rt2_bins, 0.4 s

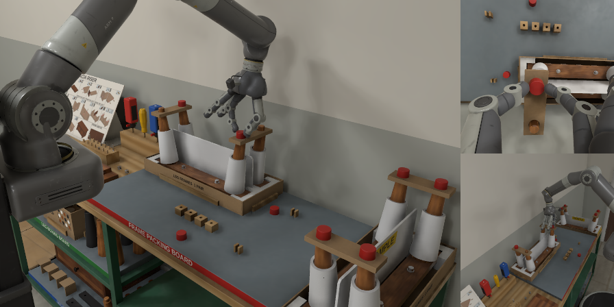R 647 6 1069, -18 5 -98, -10 99 7, 25, tips 0 -26 176, 30 121 161, 0 22 178, -30 119 162. Base. Camera -206 -923 1515, 60 70 -39, 75 -66 0

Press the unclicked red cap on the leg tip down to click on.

0 128 128 146 128 128 128 201 128 124 128 128 128 128 128 132 128 128 127 130 128 128 128
